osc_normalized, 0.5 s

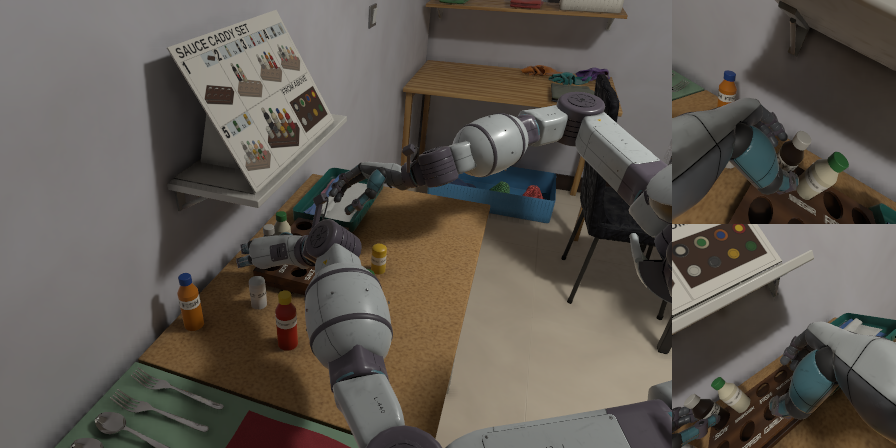R 861 -252 139, 58 58 -57, 71 -70 1, 61, tips 21 17 153, 30 99 155, 6 99 155. L 970 -42 94, 43 -68 -60, -82 -57 6, 61, tips 21 -17 153, 30 -98 155, 5 -98 154. Base. Camera 487 792 768, 30 -79 -53, -94 -35 0

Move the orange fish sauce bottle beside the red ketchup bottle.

[-0.003, 0.102, 0.029, 0.000, 0.000, 0.000, -0.05, 0.000, 0.000, 0.000, 0.000, 0.000, 0.000, 0.000, 0.000, 0.000, -0.217, 0.312, 0.333, -0.001, -0.003, 0.003, -0.02, 0.000, 0.000, 0.000, 0.000, 0.000, 0.000, 0.000, 0.000, 0.000, 0.000, 0.000, 0.000]
